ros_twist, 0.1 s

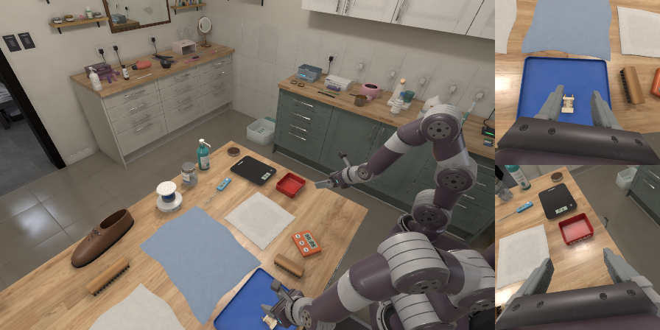R 426 -258 192, 64 -23 -73, -34 -94 0, 94. L 390 289 113, 57 -18 -80, -29 -96 1, 52. Base. Camera 299 628 960, 39 -65 -65, -84 -54 3

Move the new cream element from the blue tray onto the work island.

right_twist: {linear: {x: 0.000, y: 0.000, z: 0.000}, angular: {x: 0.00, y: 0.00, z: 0.00}}
right_gripper: {position: 0.094}
left_twist: {linear: {x: -0.044, y: 0.054, z: -0.077}, angular: {x: 0.00, y: 0.01, z: 0.22}}
left_gripper: {position: 0.052}
cmd_vel: {linear: {x: 0.000, y: 0.000}, angular: {z: 0.00}}
